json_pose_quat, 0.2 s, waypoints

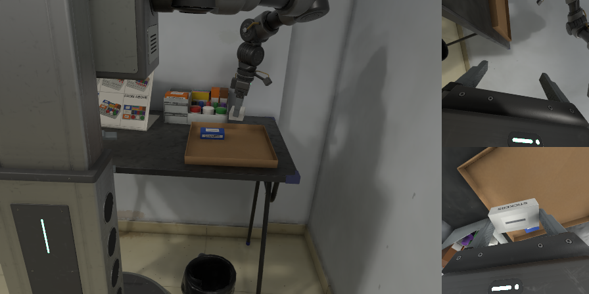R 478 -415 838, 3 13 -99, -98 19 0, 91. L 80 -57 826, 30 -95 -9, -30 -18 94, 110. Base. Camera -674 -302 1193, 91 -5 -41, -2 -100 6
{"right": {"position": [0.478, -0.415, 0.838], "rotation": [0.054, -0.635, 0.769, 0.043], "gripper": 0.091}, "left": {"position": [0.080, -0.057, 0.826], "rotation": [0.639, 0.738, -0.014, 0.217], "gripper": 0.110}, "base": [0.000, 0.000, 0.000]}

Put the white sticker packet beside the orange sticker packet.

{"right": {"position": [0.507, -0.370, 0.861], "rotation": [0.059, -0.526, 0.848, 0.035], "gripper": 0.089}, "left": {"position": [0.081, -0.057, 0.826]}}
